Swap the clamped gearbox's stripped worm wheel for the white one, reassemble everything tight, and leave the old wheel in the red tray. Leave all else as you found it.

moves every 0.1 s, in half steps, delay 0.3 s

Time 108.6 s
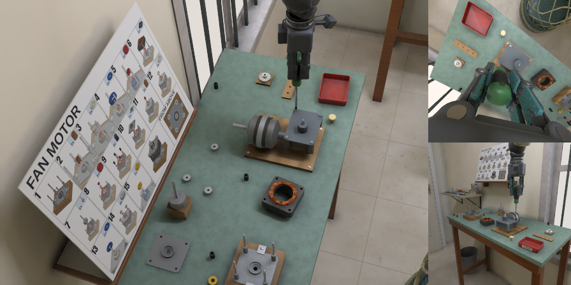C553 R525755495499600500505500400031e617673568

R498502500500398500500e498520504
R498502500500398500500
R498502500500398500500e496518502
R498502500500398500500
R498502500500402500500e498514502
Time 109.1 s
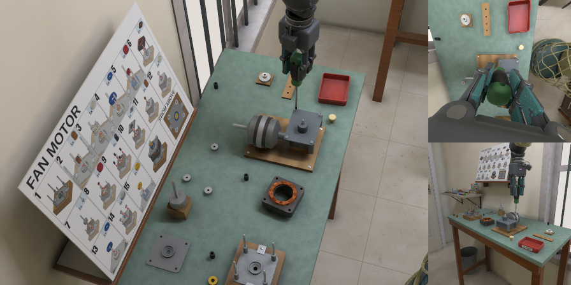C553 R524755495498600499585501447031e617677570

R498494500500438500500
R500486498500482500500
R500484496500534500500
R500488492502578500500e496486494
R497494486502598500500e492486492
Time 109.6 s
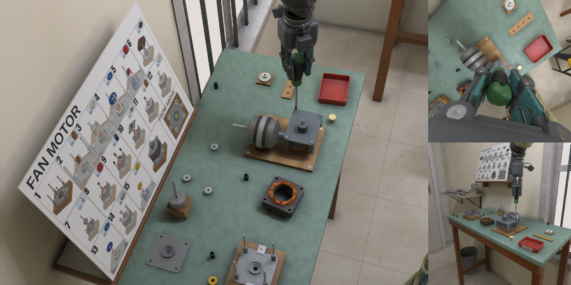C553 R524755495499600499596501528031e617680570

R497498482500600500500e487484489
R495498478500598500500e485480487
R495498474500598500500e479482483
R492498470500598500500e477480481
R490500467500598500500e475480479
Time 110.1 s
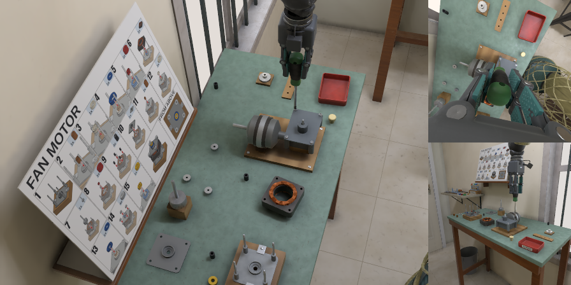C553 R523753493499600499593501464031e616676569

R490500465500596500500e471482476
R490498467500598500500e473478476
R490498467500598500500e472474474
R488498467500598500500e472474472
R488498467500598500500e474476471
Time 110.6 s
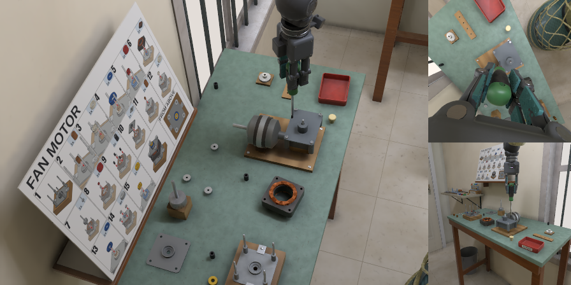C553 R521753485499600500528500404031e609671563

R490498469500598500500e476476473
R491498474500602500500e478474473
R491498478500602500500e480474473
R493500482500602500500e487474477
R495498488502602500500e491472478
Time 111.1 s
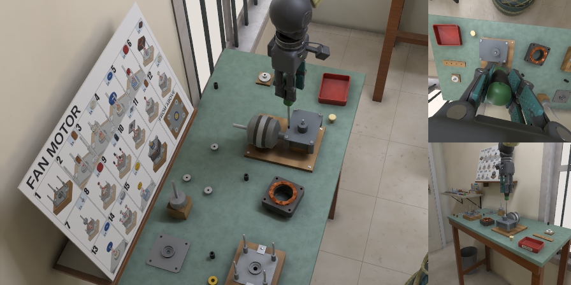C553 R518753476500600500440500420031e602664556

R498504494502602500500e493474480
R498512496500602500500e493476480
R498516500500576500500e495486488
R500516500500536500500e496498496
R500510500e496504500
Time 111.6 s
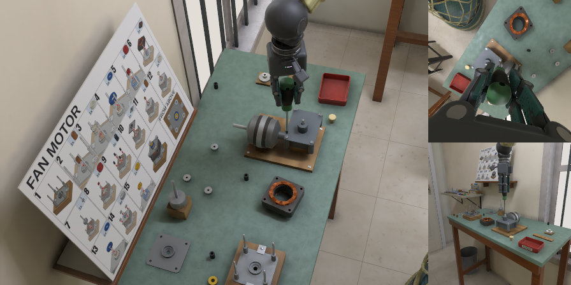C553 R516753472501600500400500504031e598656550

hold
hold
R500502500500496500500
R502502500500482500500
R502504498500464502500
